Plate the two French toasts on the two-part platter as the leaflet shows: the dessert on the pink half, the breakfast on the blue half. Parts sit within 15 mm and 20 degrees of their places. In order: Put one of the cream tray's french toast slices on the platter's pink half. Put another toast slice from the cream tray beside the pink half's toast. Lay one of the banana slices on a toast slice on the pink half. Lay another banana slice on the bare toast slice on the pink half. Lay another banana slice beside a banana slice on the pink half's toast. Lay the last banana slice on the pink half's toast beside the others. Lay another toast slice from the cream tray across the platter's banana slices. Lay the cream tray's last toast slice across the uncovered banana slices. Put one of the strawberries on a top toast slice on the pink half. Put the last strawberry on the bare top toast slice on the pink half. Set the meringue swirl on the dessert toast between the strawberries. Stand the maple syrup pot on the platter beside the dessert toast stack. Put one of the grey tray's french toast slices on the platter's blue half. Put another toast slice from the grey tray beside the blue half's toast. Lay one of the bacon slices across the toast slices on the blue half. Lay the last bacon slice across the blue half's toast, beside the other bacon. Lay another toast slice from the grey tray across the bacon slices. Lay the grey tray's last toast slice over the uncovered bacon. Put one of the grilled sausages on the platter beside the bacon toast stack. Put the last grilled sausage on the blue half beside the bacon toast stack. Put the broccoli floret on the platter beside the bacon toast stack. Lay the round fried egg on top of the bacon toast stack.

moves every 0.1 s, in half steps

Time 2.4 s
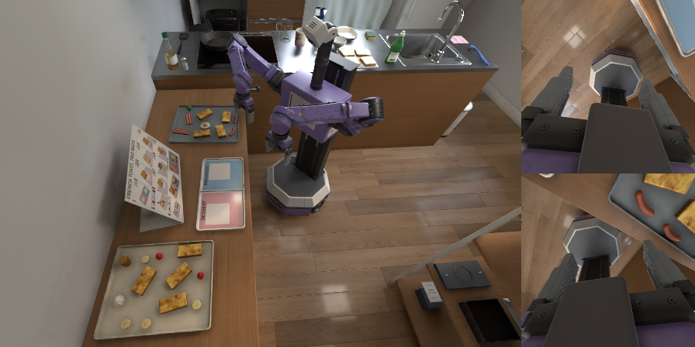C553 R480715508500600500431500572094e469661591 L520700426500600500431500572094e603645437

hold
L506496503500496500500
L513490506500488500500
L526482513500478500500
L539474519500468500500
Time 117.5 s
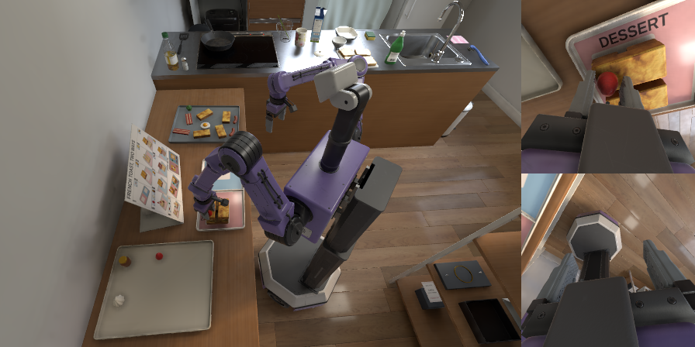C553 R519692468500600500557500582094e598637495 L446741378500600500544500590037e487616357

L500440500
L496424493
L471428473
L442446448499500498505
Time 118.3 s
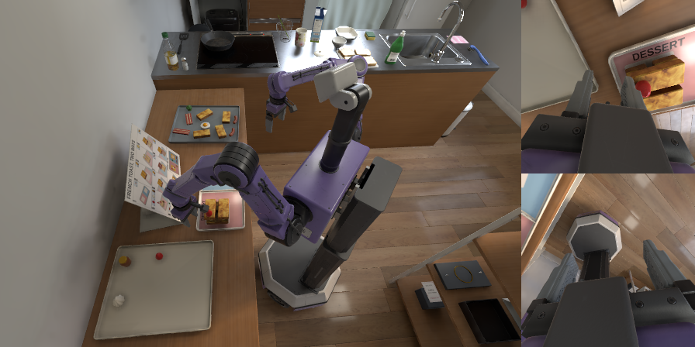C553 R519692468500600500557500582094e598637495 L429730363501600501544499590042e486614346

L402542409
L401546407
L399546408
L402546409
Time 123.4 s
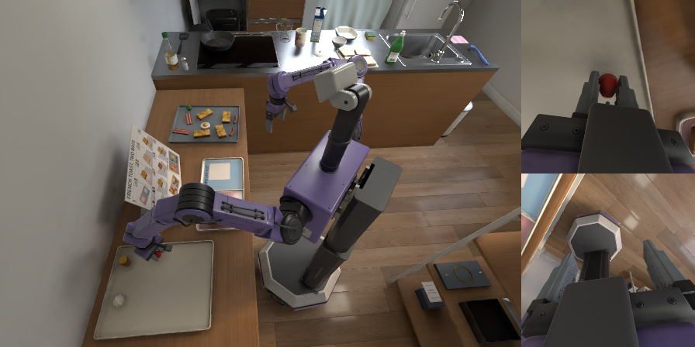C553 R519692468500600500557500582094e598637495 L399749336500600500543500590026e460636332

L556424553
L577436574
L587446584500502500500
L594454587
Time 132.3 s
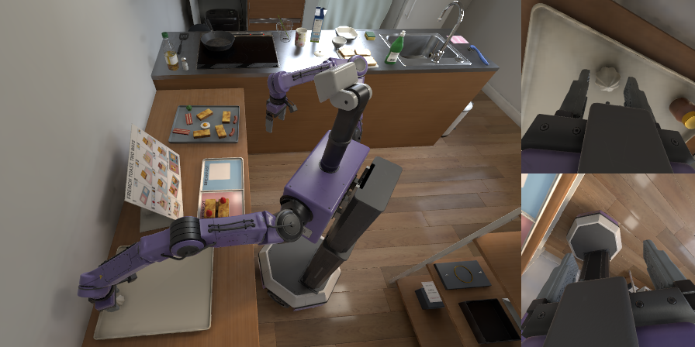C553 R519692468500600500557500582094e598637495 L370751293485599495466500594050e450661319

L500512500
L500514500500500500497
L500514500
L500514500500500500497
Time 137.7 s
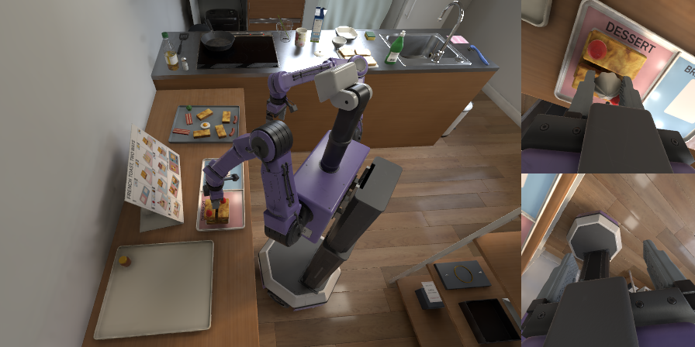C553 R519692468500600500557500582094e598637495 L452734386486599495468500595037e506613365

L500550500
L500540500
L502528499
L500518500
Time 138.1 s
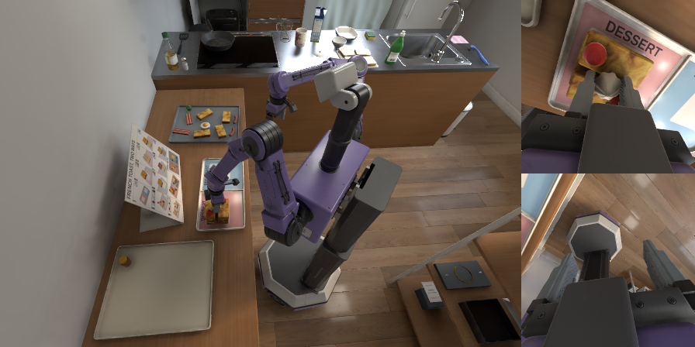C553 R519692468500600500557500582094e598637495 L452741386486599495468500595037e501616369

hold
L500504500
hold
hold
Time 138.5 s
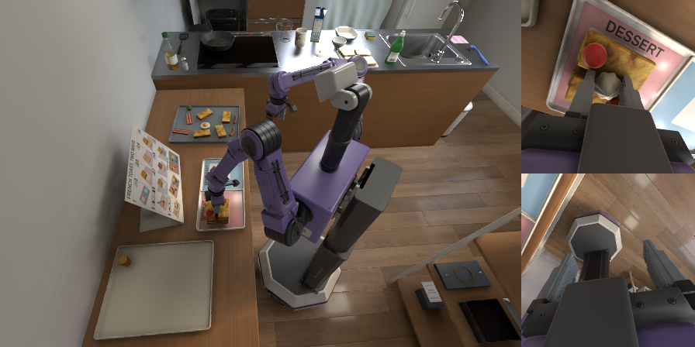C553 R519692468500600500557500582094e598637495 L452742386486599495468500595037e500617369

L500500500500500500508
hold
hold
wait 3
L500482500
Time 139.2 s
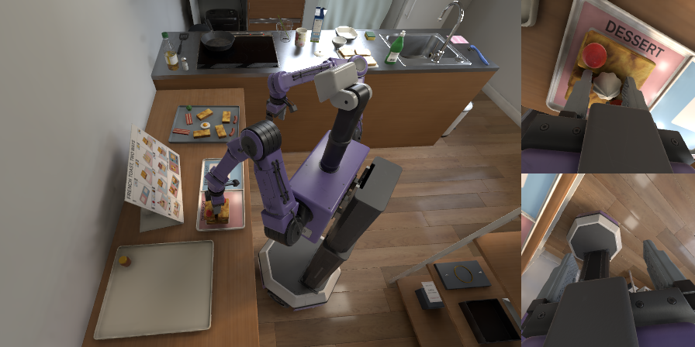C553 R519692468500600500557500582094e598637495 L452742386486599495468500595045e500617369

L500464500
L499436498
L495420491
L475424464500504500500
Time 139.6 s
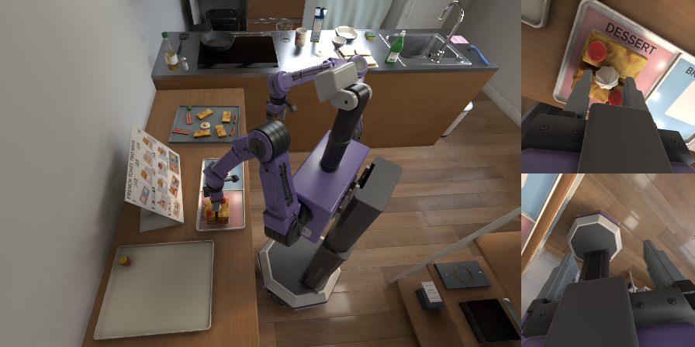C553 R519692468500600500557500582094e598637495 L452732386485599496468500595045e505613365

L451444431499506498507
L429472405499508498500
L415496392499508498500
L406512388500510500500
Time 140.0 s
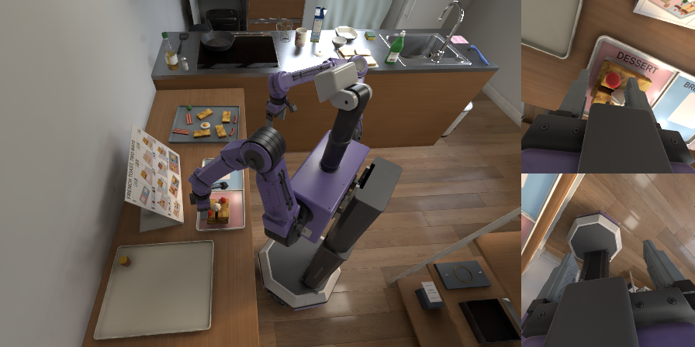C553 R519692468500600500557500582094e598637495 L441727371486599497472500596052e502610355

L402518390500510500500
L396522396498510501500
L391524401498510501500
L385526407498510501500
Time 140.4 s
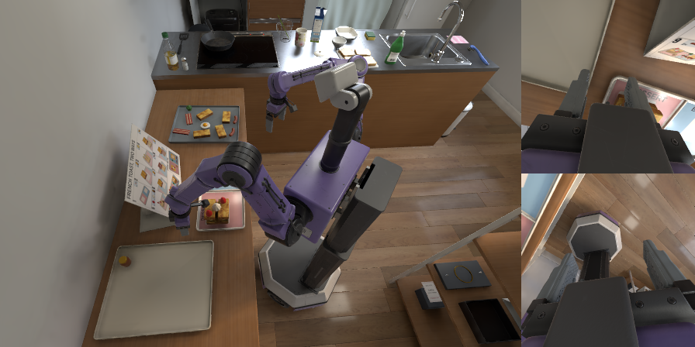C553 R519692468500600500557500582094e598637495 L424731355487599498478499598052e488613345

L381526409498510501500
L378526416499510503500
L372526421499510503500
L370526429499510503500
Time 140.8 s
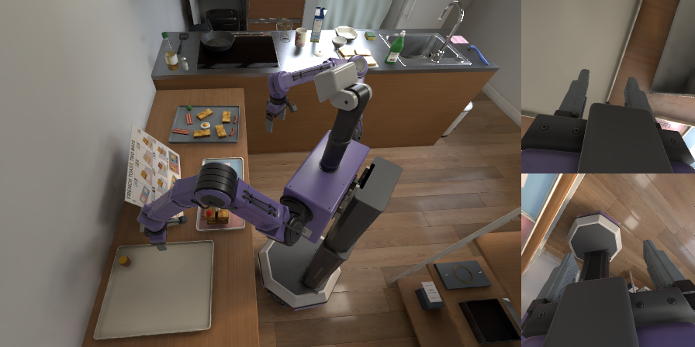C553 R519692468500600500557500582094e598637495 L404735342487599499484499599052e474621335

L365526437499510503500
L363524445499510503500
L361524451499508503500
L370522459499508503500
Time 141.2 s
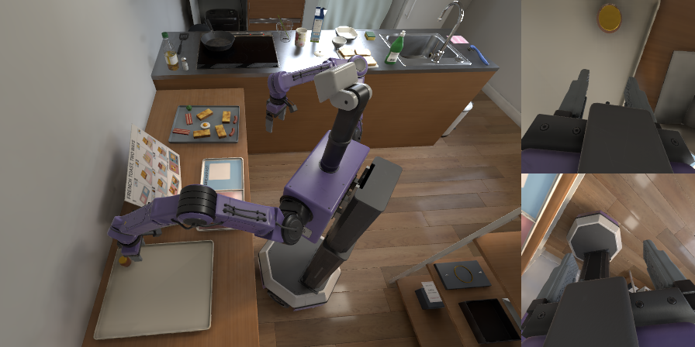C553 R519692468500600500557500582094e598637495 L382739333487599499489499599052e461635329

L383522465499506503500
L410524476499506503500
L435526484
L464522493
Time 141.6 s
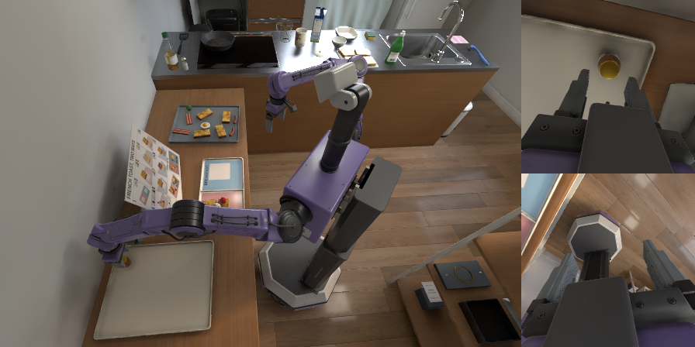C553 R519692468500600500557500582094e598637495 L368743329486599499492500600052e452651328

L482512497
hold
L497500502
hold
L499500503
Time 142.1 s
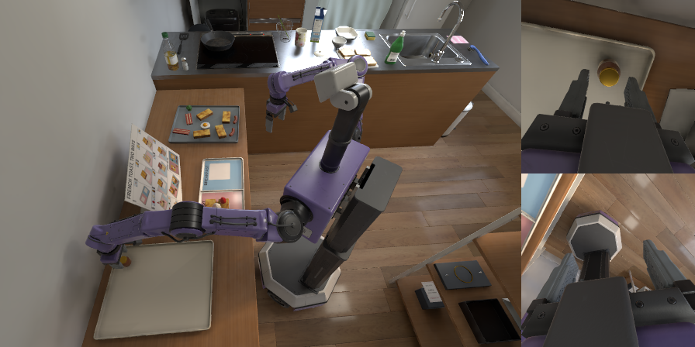C553 R519692468500600500557500582094e598637495 L367744329486599499492500600052e451654328

hold
L500500500
L499500503
hold
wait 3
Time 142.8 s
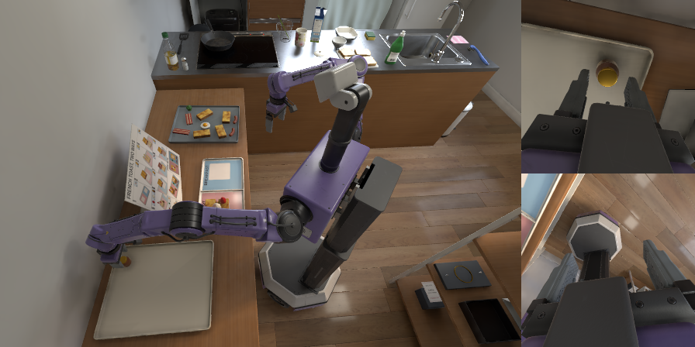C553 R519692468500600500557500582094e598637495 L366744329485599499492500600052e451654328

L500502500
L500506500
L500510500498500501500
L500514500
L500514500
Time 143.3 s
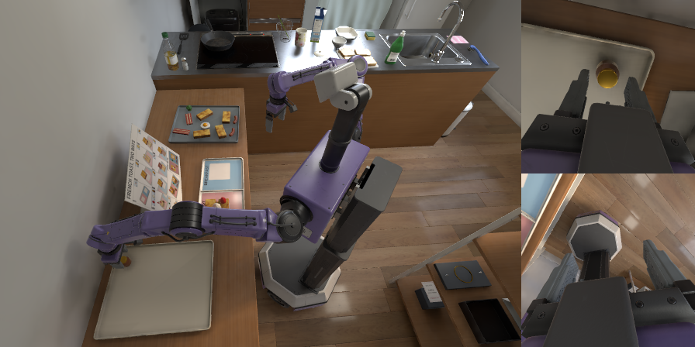C553 R519692468500600500557500582094e598637495 L366745329485599499492500600052e451655329

L500514500
L500514500
L502514499
L502514499
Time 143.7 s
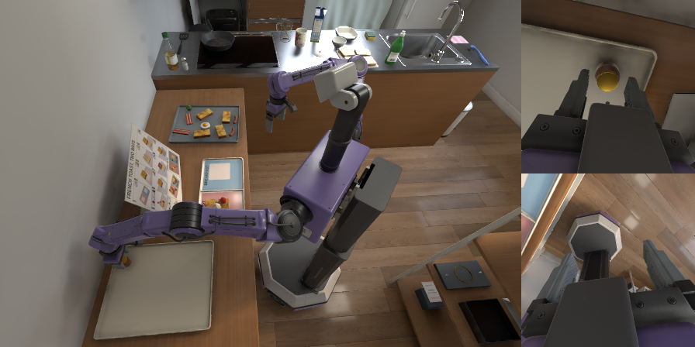C553 R519692468500600500557500582094e598637495 L366747329485599498492500600052e450656329

L500514500
L500514500
L500514500
L500514500500500500497
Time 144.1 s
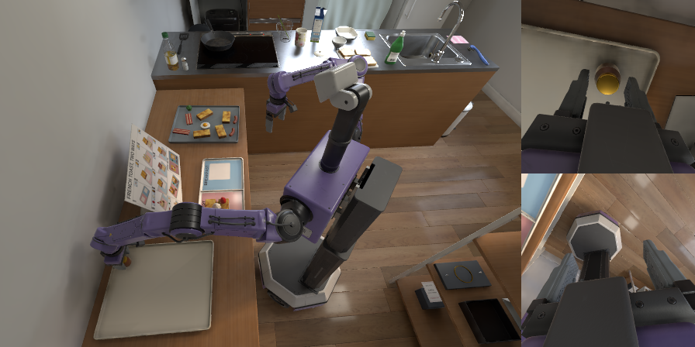C553 R519692468500600500557500582094e598637495 L366750329485599498492500600052e450658329

L500514500
L500514500
L500514500
L500514500
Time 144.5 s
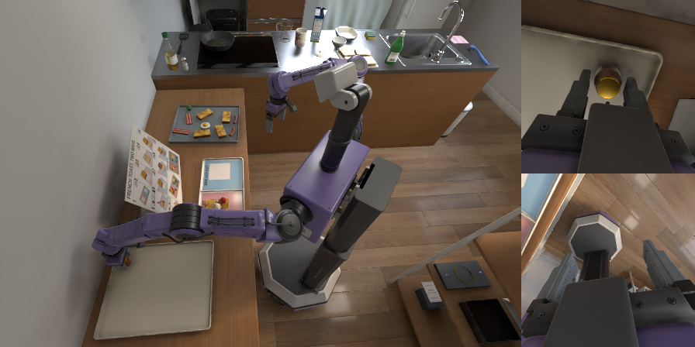C553 R519692468500600500557500582094e598637495 L366752329485599498492500600049e449659329

L500516500500500500497
L500512500
hold
hold
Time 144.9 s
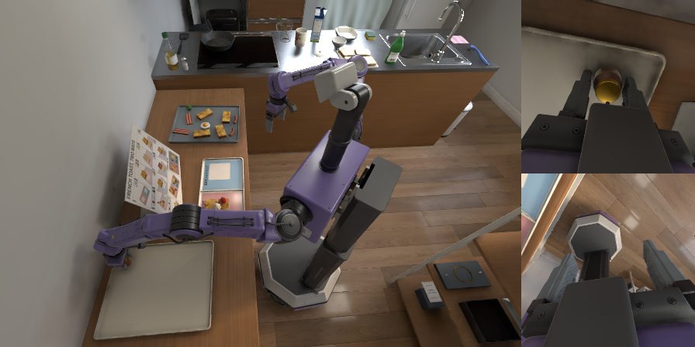C553 R519692468500600500557500582094e598637495 L366754329485599498492500600046e449661330

hold
L502500499500500500497
hold
L500500500500500500497
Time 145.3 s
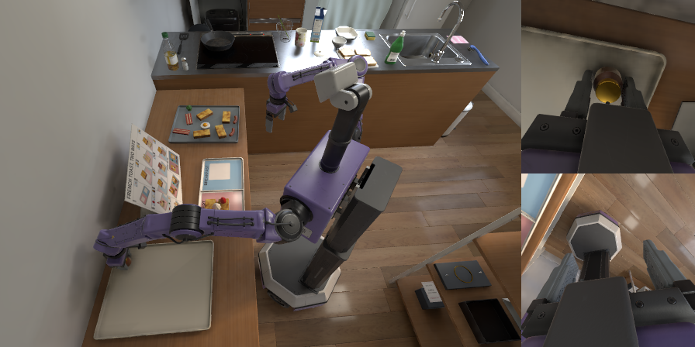C553 R519692468500600500557500582094e598637495 L366754329485599498492500600043e449661330

L500500500
L500500500500500500497
hold
L500500500500500500497
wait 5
L501500497
hold
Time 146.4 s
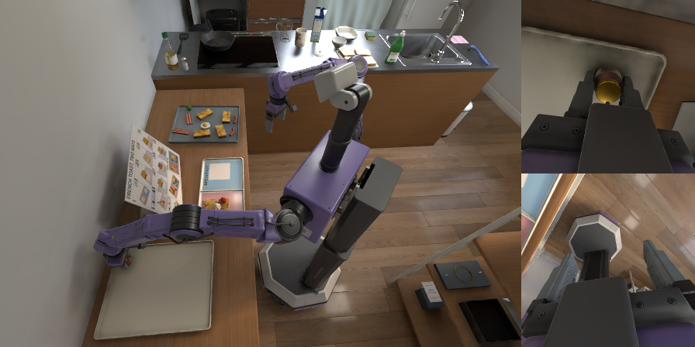C553 R519692468500600500557500582094e598637495 L366754329485599498492500600037e449661330

hold
L501484497
L502466499
L508442502
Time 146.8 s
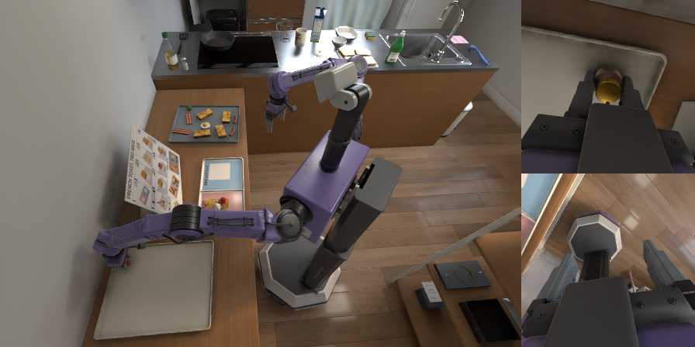C553 R519692468500600500557500582094e598637495 L366753329485599498492500600037e449659329

L521426504
L552424510
L588432517e556384484
L617448523e569378488
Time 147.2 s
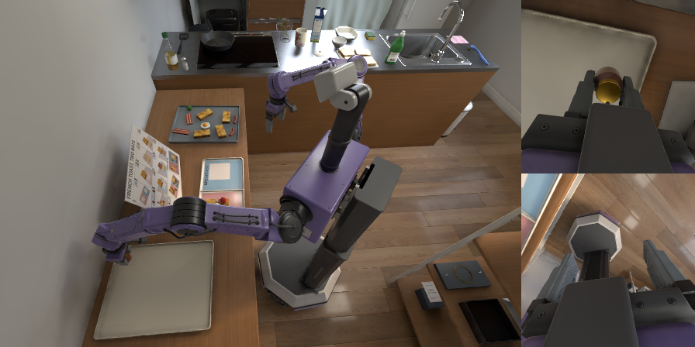C553 R519692468500600500557500582094e598637495 L373741330485599498492500600037e454645328

L632460530502500499500e574384497
L634468541e576398512
L632472549
L627474561
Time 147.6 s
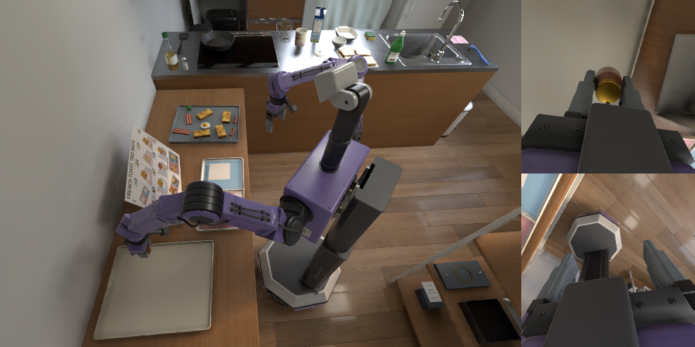C553 R519692468500600500557500582094e598637495 L394735336484599499492499600037e467628329

L623474570
L618474578
L613474585499502498500
L607474591
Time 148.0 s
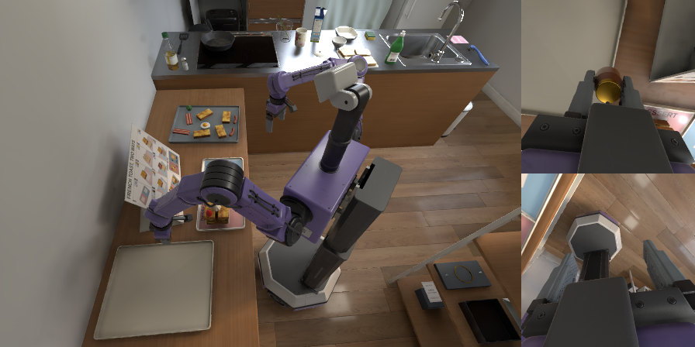C553 R519692468500600500557500582094e598637495 L413731348484599499493500600037e479617336

L603474595
L601476599
L598480603
L596486607
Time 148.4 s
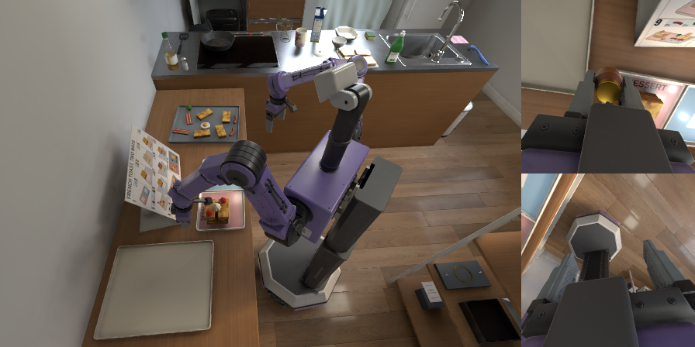C553 R519692468500600500557500582094e598637495 L429727364484599499493500600037e492611346

L594494608
L594498608
L595500609e557498548
L595500609
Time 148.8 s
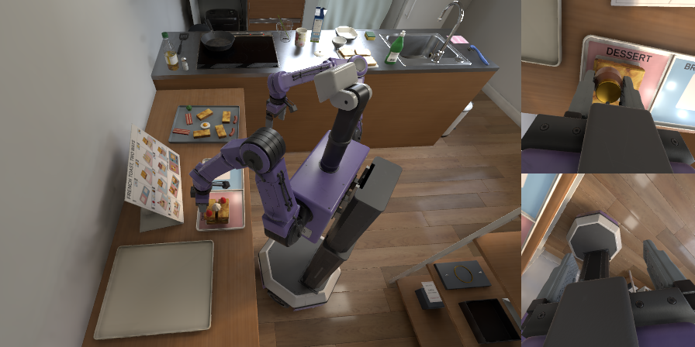C553 R519692468500600500557500582094e598637495 L444726381484599499493500600037e503610355

L597502608e550502538
L599502605e538502527
L599506600e522504518
L590524585e500508521
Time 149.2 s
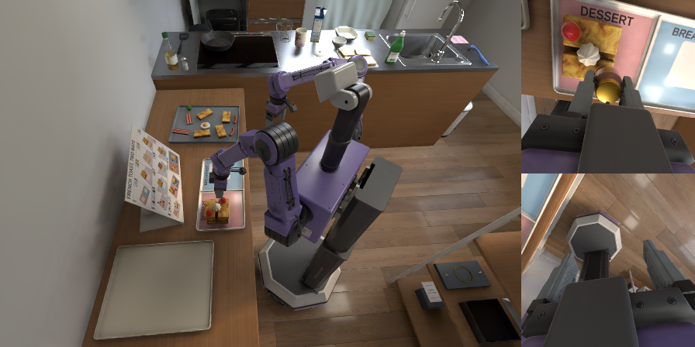C553 R519692468500600500557500582094e598637495 L459726398484599498493500600037e510610361

L575544567e483516531
L557552551e473520534
L540548534e473518529
L525532520
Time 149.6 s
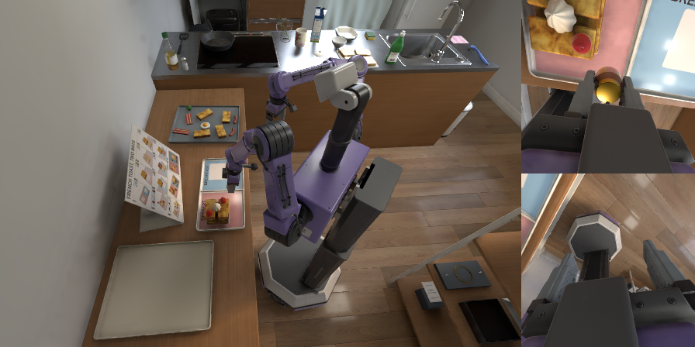C553 R519692468500600500557500582094e598637495 L470733407485599498493501600037e507613366

hold
hold
hold
hold
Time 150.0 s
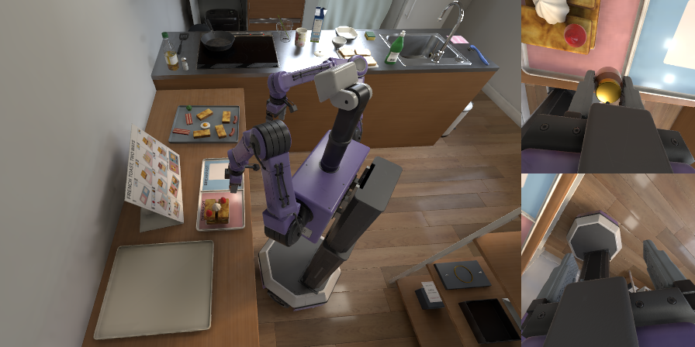C553 R519692468500600500557500582094e598637495 L471735409485599499493500600037e506614367

hold
Le489500493
Le469500483
Le450500473
Le440502468
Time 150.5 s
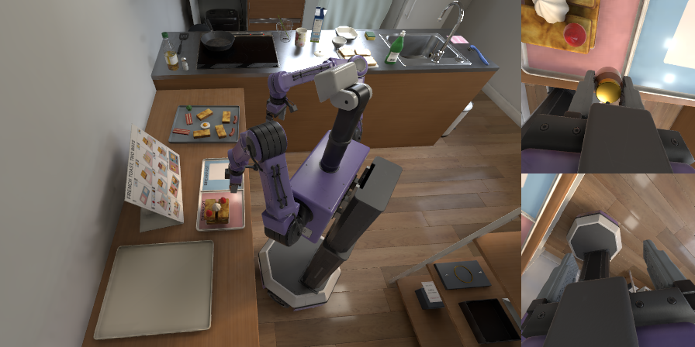C553 R519692468500600500557500582094e598637495 L471736409485599499493500600037e503614365

Le433506464
Le431512464
L498520501e434522482
L498550504500502500500e450532517
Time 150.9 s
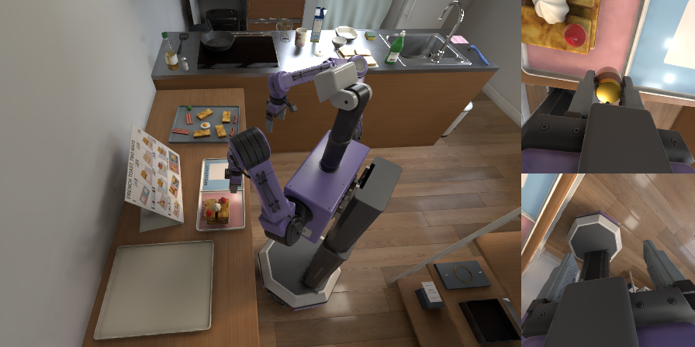C553 R519692468500600500557500582094e598637495 L471736409485599499493500600037e492615359

L498574504e470538547
L499580503e487538563
L501570502e497534559
L502556499e500528548
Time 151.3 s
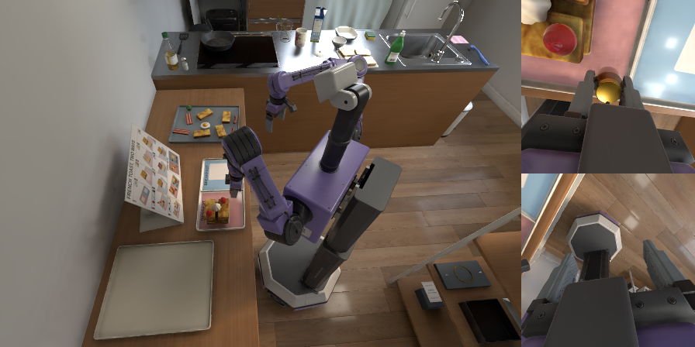C553 R519692468500600500557500582094e598637495 L471748409485599499494500600037e488621368

L502540499
L502528499
hold
L500508500
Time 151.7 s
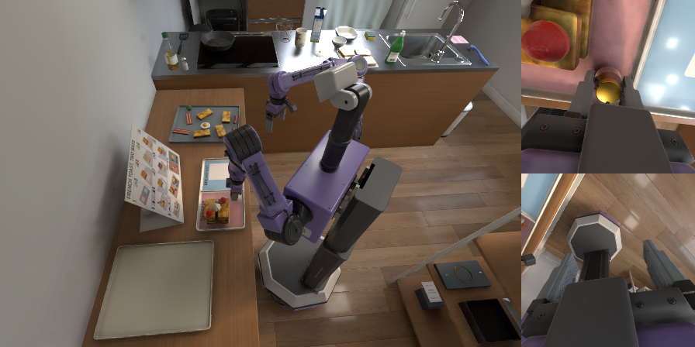C553 R519692468500600500557500582094e598637495 L471754409485599499494500600037e488624373

hold
hold
hold
hold
L500500500500500500509
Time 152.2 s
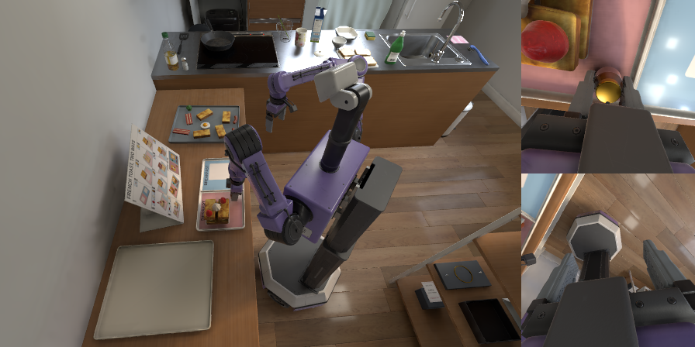C553 R519692468500600500557500582094e598637495 L471754409485599499494500600037e488625373

hold
hold
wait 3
L499482498
L499464498
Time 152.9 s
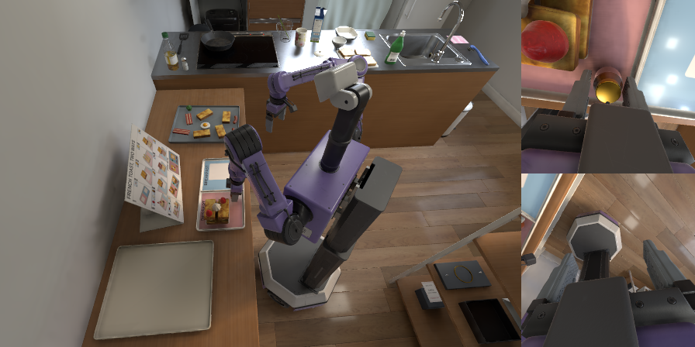C553 R519692468500600500557500582094e598637495 L471754409485599499494500600046e488624373

L500438500
L499418498
L494396494500496500500e500454408
L486386483499492498500e498456393
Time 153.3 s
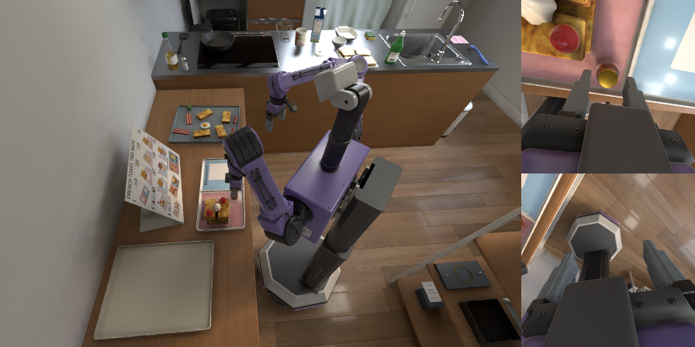C553 R519692468500600500557500582094e598637495 L471742409485599499494500600046e489618363

L464402461501478497500e493466391
L443428436501466495500
L427458417500458493500
L422476409500454493500
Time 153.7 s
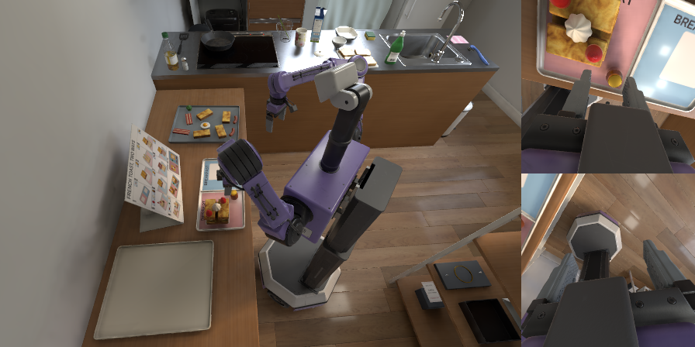C553 R519692468500600500557500582094e598637495 L463728401487599498479499598046e487613346

R500500500 L423486406500452493500
L426488404501452495500e492500433
L432488401501450495500e493502432
L434488397501452495500e497502435
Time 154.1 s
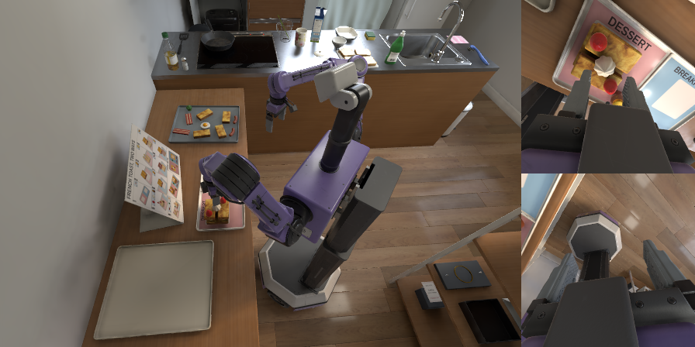C553 R519692468500600500557500582094e598637495 L451726385492600497454499589046e486613334

L438490395501450495500e501502437
L439490394502452496500e506504441
L444490394502452496500e513500451
L447490392502452496500e529486495
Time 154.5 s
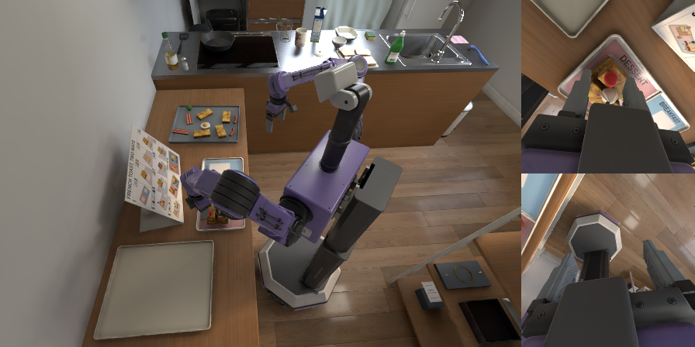C553 R519692468500600500557500582094e598637495 L441724369496600497432499573046e486614324

L450490388502452496500e538478531
L453488389503452498500e536478542
L458486395503454498500e524486530
L464488405503460498500e512494514
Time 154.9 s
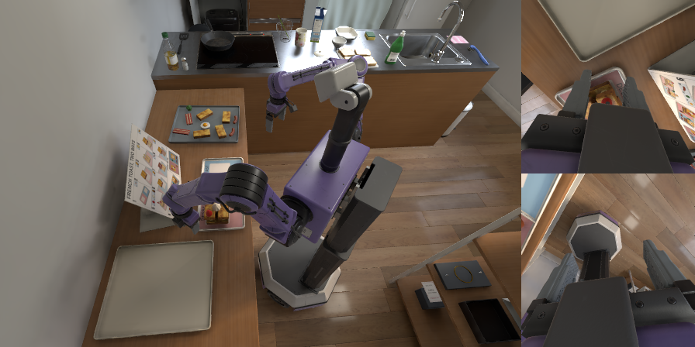C553 R519692468500600500557500582094e598637495 L434722351499600499415500553046e491611327

L473490421502468499500e505498504
L482494441502476499500e501500502
L489496465500486500500
hold
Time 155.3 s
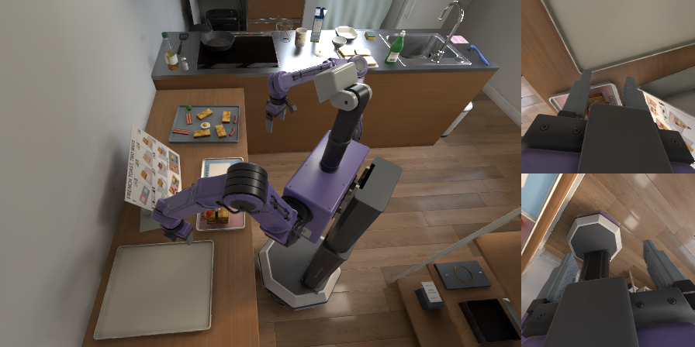C553 R519692468500600500557500582094e598637495 L430721340500600501408500539046e492610328

hold
hold
hold
B500500498
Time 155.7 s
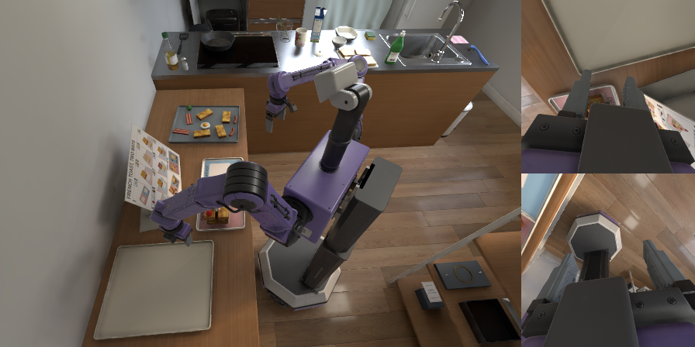C553 R519692468500600500557500582094e598637495 L430721340500600500407500538046e492610328

B500500492
B500500483
B500500473
B500500465
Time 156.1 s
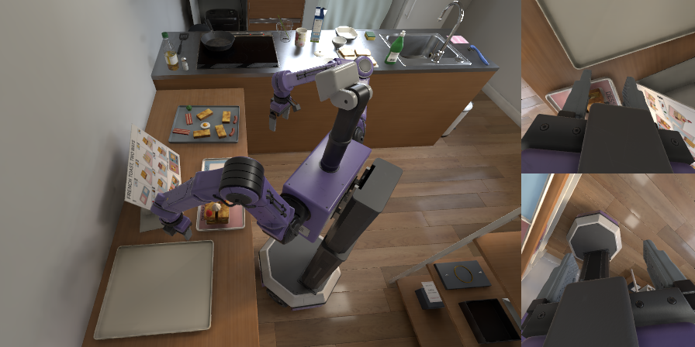C553 R524692471500600500562500578094e604637494 L428721348500600500410500543046e490610331

R503500501 B500500457
R503500501 L499500503 B500500450
B500500443
B500500437
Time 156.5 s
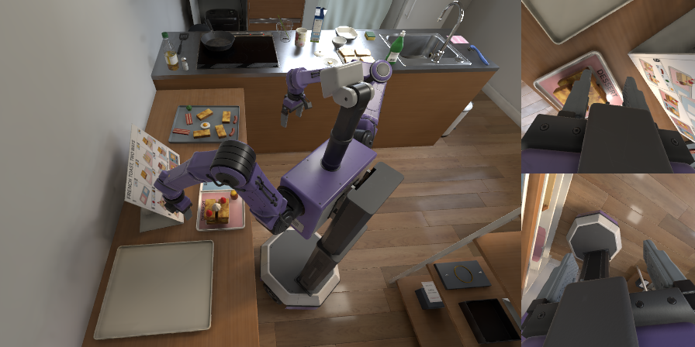C553 R540692477500600500573500568094e621637487 L425721371500600500418500557046e484610344

B500500432
L501498502 B500500427
B500500423
B500500420
